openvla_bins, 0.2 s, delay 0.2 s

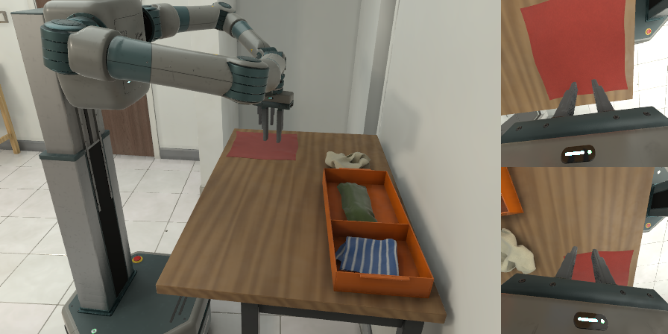R 76 -102 1349, 1 87 49, -93 -17 33, 36. L 64 -188 1599, 0 91 40, -99 -6 13, 36. Base. Camera 625, -1 -89 -45

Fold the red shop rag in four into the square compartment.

122 128 154 128 119 123 72 128 130 129 128 128 128 72 128 128 128
